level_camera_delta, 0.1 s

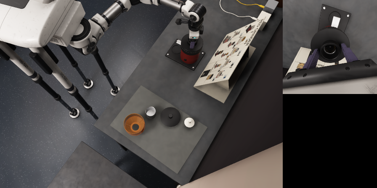R 182 1147 779, 0 100 0, 10 0 99, 68. Base. Camera 1324, -8 92 38, 100 8 0

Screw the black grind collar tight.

R501501500500496500500 B500500500
